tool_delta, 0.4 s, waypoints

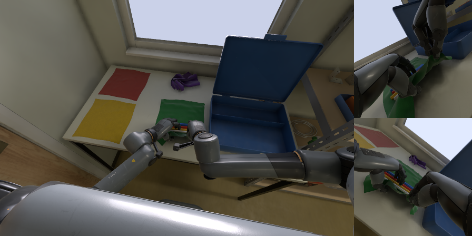R 57 601 309, -10 99 12, 4 -12 99, 0, tips 15 42 123, 24 49 124, 6 50 126, -13 47 121. L -12 644 349, 42 88 21, -45 40 -80, 38, tips 17 -20 124, 26 -74 125, 6 -74 124, -15 -74 121. Base. Head 10 56. Camera 1476, 0 83 56, 100 0 0

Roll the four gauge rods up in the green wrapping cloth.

R500500500t505526488i499483493m500490495r500500500 L499500498503498500500t500500500i500500500m500500500r500500500 B500500500
